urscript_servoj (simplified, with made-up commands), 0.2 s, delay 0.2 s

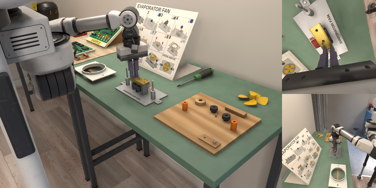R joints -87 93 78 128 80 97 60, 585 144 62, 0 0 -100, -98 21 0, 7. Torso joints 585. Base. Camera 96 -648 483, 48 73 -48, 82 -57 -6
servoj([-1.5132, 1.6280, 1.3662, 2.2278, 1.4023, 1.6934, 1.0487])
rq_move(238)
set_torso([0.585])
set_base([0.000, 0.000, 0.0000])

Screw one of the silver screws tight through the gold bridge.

servoj([-1.5119, 1.6159, 1.3585, 2.2302, 1.4093, 1.7045, 1.9734])
rq_move(255)
